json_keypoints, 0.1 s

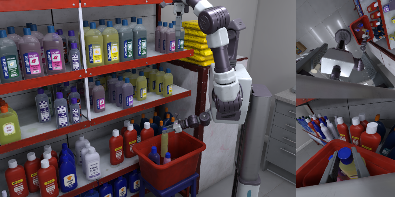R 404 -353 947, 92 -2 -40, -2 -100 1, 34. L 310 -9 1690, 0 0 -100, 0 -100 0, 104. Camera 255 1395 1915, 13 -92 -38, -99 -14 0
{"right": {"points": [294.3, -350.7, 995.0, 404.7, -325.8, 946.6, 403.7, -379.9, 946.9]}, "left": {"points": [310.0, -8.6, 1809.7, 310.0, -70.7, 1689.7, 309.9, 53.3, 1689.7]}}

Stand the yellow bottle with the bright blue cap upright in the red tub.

{"right": {"points": [281.6, -352.7, 938.8, 391.3, -344.8, 889.7, 391.0, -364.8, 889.9]}, "left": {"points": [309.6, -8.1, 1809.8, 309.5, -70.1, 1689.8, 309.4, 53.9, 1689.8]}}
